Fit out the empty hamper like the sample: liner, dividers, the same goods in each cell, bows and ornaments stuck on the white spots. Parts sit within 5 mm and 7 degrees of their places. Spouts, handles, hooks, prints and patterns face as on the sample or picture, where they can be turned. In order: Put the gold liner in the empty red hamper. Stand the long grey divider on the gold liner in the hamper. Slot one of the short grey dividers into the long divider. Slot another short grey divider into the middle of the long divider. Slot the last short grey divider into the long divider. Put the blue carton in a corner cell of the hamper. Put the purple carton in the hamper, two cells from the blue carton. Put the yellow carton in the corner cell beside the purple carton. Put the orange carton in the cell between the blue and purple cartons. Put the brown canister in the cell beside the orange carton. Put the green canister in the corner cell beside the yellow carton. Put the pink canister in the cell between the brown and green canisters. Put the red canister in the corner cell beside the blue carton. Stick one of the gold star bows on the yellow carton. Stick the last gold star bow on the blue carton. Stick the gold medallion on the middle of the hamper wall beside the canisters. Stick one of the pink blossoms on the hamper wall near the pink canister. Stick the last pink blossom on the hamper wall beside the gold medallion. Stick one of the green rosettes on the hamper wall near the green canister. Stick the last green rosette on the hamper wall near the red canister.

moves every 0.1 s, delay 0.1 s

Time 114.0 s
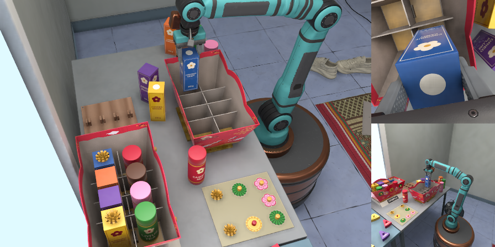C551 R500743527500600500404500473060

R502542499
R502552498
R502554498
R502546499
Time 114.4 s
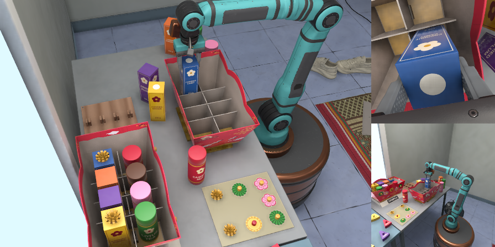C551 R500756526500600500404500473060

R502534500
R502520500
R501511500500500500511
R501504500
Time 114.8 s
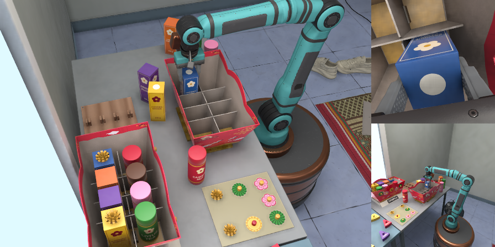C551 R501767526500600500404500473060

hold
hold
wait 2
R501491500
R501482500
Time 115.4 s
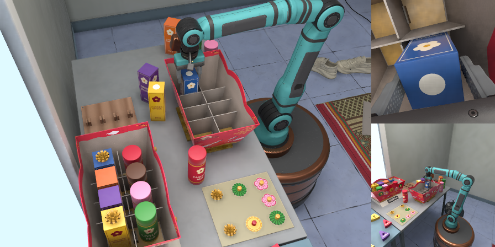C551 R501768526500600500404500473071

R500468500
R497458501500502501500
R483456504500512501500
R467461508500524500500
